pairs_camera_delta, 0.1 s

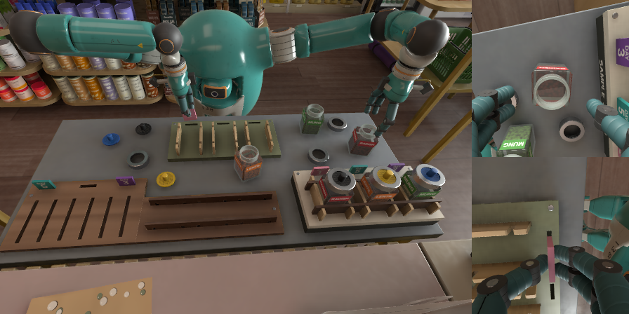R -152 -147 785, 6 59 80, -8 -80 60, 0, tips 0 -8 145, 12 9 146, -12 9 146. L 403 -107 712, -4 64 77, -16 75 -64, 82, tips 0 50 145, 12 -49 147, -12 -49 147. Base. Camera 595, 4 -63 -77

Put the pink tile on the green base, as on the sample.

R: position x=+0 y=+8 z=+12 rotation rx=+0.3 ry=+0.5 rz=-0.3 thumb thumb_x=+0 thumb_y=+29 thumb_z=-19 index index_x=+0 index_y=-23 index_z=-12 middle middle_x=+0 middle_y=-24 middle_z=-13 | L: position x=+0 y=+0 z=+0 grip=+1 thumb thumb_x=+0 thumb_y=+0 thumb_z=+0 index index_x=+0 index_y=+0 index_z=+0 middle middle_x=+0 middle_y=+0 middle_z=+0 | base forward=+0 left=+0 turn_left=+0.0
